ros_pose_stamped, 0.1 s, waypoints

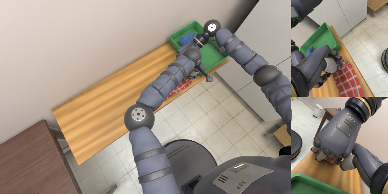R 583 -172 68, -3 20 -98, -11 97 20, 0, tips 17 43 122, 24 58 125, 7 57 124, -10 43 56, -22 42 51. L 507 -181 67, -2 20 -98, -12 97 20, 0, tips 15 -43 123, 23 -53 125, 6 -53 125, -10 -43 56, -22 -42 51. Base. Camera 303 191 751, 31 -16 -94, -48 -88 -1
right_pose: {position: {x: 0.5833, y: -0.1719, z: 0.0681}, orientation: {x: 0.057, y: -0.993, z: -0.101, w: 0.007}}
right_gripper: {position: 0.0000}
right_thumb: {thumb_x: 0.0170, thumb_y: 0.0432, thumb_z: 0.1218}
right_index: {index_x: 0.0241, index_y: 0.0584, index_z: 0.1251}
right_middle: {middle_x: 0.0070, middle_y: 0.0570, middle_z: 0.1245}
right_ring: {ring_x: -0.0100, ring_y: 0.0427, ring_z: 0.0559}
right_little: {little_x: -0.0218, little_y: 0.0416, little_z: 0.0510}
left_pose: {position: {x: 0.5071, y: -0.1814, z: 0.0669}, orientation: {x: 0.059, y: -0.993, z: -0.102, w: 0.004}}
left_gripper: {position: 0.0000}
left_thumb: {thumb_x: 0.0146, thumb_y: -0.0426, thumb_z: 0.1231}
left_index: {index_x: 0.0233, index_y: -0.0527, index_z: 0.1248}
left_middle: {middle_x: 0.0056, middle_y: -0.0534, middle_z: 0.1248}
left_ring: {ring_x: -0.0105, ring_y: -0.0429, ring_z: 0.0559}
left_little: {little_x: -0.0220, little_y: -0.0420, little_z: 0.0509}
base: {forward: 0.0000, left: 0.0000, turn_left: 0.000}

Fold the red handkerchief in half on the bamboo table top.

right_pose: {position: {x: 0.5776, y: -0.1273, z: 0.0929}, orientation: {x: 0.058, y: -0.996, z: -0.066, w: 0.003}}
right_thumb: {thumb_x: 0.0183, thumb_y: 0.0615, thumb_z: 0.1122}
right_index: {index_x: 0.0214, index_y: 0.0456, index_z: 0.1195}
right_middle: {middle_x: 0.0056, middle_y: 0.0454, middle_z: 0.1181}
right_ring: {ring_x: -0.0105, ring_y: 0.0422, ring_z: 0.0564}
right_little: {little_x: -0.0212, little_y: 0.0409, little_z: 0.0513}
left_pose: {position: {x: 0.5020, y: -0.1364, z: 0.0914}, orientation: {x: 0.058, y: -0.996, z: -0.067, w: 0.005}}
left_thumb: {thumb_x: 0.0177, thumb_y: -0.0620, thumb_z: 0.1143}
left_index: {index_x: 0.0214, index_y: -0.0430, index_z: 0.1205}
left_middle: {middle_x: 0.0053, middle_y: -0.0426, middle_z: 0.1196}
left_ring: {ring_x: -0.0107, ring_y: -0.0432, ring_z: 0.0557}
left_little: {little_x: -0.0213, little_y: -0.0412, little_z: 0.0512}
base: {forward: 0.0000, left: 0.0000, turn_left: -0.001}
